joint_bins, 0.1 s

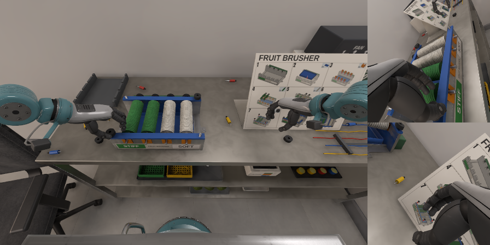R joints 63 81 -65 120 64 -51 28, 463 -339 954, 1 0 -100, 96 29 1, 42, tips 15 18 124, 24 76 125, 6 75 125. L joints 60 78 -61 128 87 -45 -10, 411 229 975, 7 -10 -99, -57 81 -12, 33, tips 22 -24 124, 23 -72 126, 6 -73 125. Torso joints 309. Base. Head 0 52. Camera 143 0 1358, 62 0 -78, 0 -100 0

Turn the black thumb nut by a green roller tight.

128 128 128 128 128 128 128 112 128 128 128 128 128 128 128 128 128 129 125 129 122 131 126 124 101 126 129 128 128 128 128 128 128 128 128 128 128 128 128 128
